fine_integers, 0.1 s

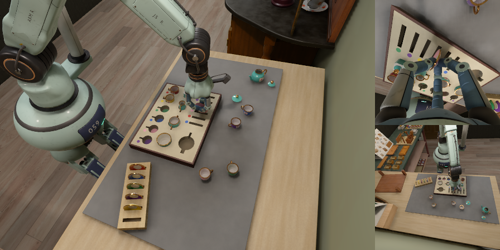R 465 145 79, -1 3 -100, 0 -100 -3, 1, tips 0 -10 146, 6 5 145, -6 5 145. Base. Camera 660 -344 682, -28 53 -80, 93 36 -8
46508,14545,7949,-31087,20,121,114,0,-1032,14622,614,472,14528,-603,470,14531,0,0,0

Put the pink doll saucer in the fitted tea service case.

46444,14681,7478,-31090,17,118,0,0,31,14040,-446,-297,13830,407,-312,13830,5,0,0
